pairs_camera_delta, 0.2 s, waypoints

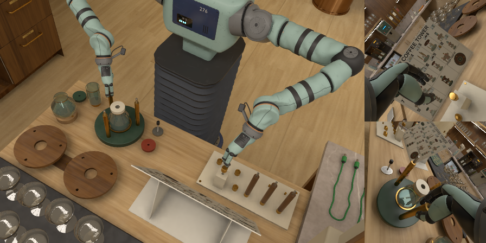R -292 -122 1287, -9 60 80, 15 80 -58, 16, tips 13 25 104, 18 54 105, 3 53 106. L 160 120 1043, -8 61 79, 68 -54 49, 30, tips 10 -18 104, 17 -61 106, 3 -61 105. Base. Camera 1115, 8 -61 -79

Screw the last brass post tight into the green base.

R: position x=-2 y=-1 z=-1 rotation rx=+2.4 ry=-21.7 rz=-29.2 grip=+9 thumb thumb_x=+0 thumb_y=-4 thumb_z=+0 index index_x=+0 index_y=+4 index_z=+0 middle middle_x=+1 middle_y=+4 middle_z=+0 | L: position x=+0 y=+0 z=+0 rotation rx=+0.3 ry=+0.2 rz=-0.1 grip=+1 thumb thumb_x=+0 thumb_y=+0 thumb_z=+0 middle middle_x=+1 middle_y=+0 middle_z=+1 | base forward=+0 left=+0 turn_left=-0.1
